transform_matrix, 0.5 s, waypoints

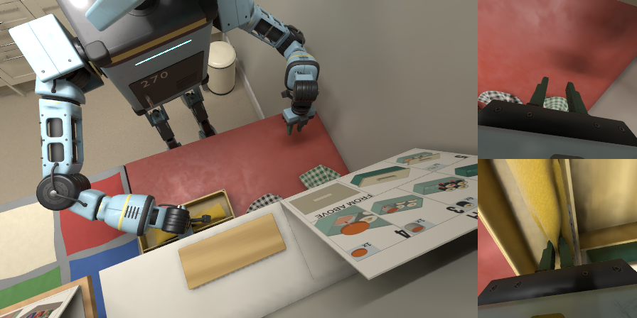R 519 -214 34, 0 0 -100, 98 -20 0, 10. L 434 338 113, 22 -5 -97, 22 98 -1, 35. Base. Camera 650 -111 964, -26 21 -94, 54 84 4
right matrix: 0.199 0.980 0.001 0.519 0.980 -0.199 0.004 -0.214 0.004 0.000 -1.000 0.034; gripper: 0.010
left matrix: -0.952 0.219 0.216 0.434 0.212 0.976 -0.054 0.338 -0.223 -0.006 -0.975 0.113; gripper: 0.035
base: 0.000 0.000 0.000

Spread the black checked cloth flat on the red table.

right matrix: 0.199 0.980 0.001 0.515 0.980 -0.199 0.003 -0.212 0.004 0.000 -1.000 0.035; gripper: 0.026
left matrix: -0.952 0.219 0.216 0.434 0.212 0.976 -0.054 0.338 -0.223 -0.006 -0.975 0.112
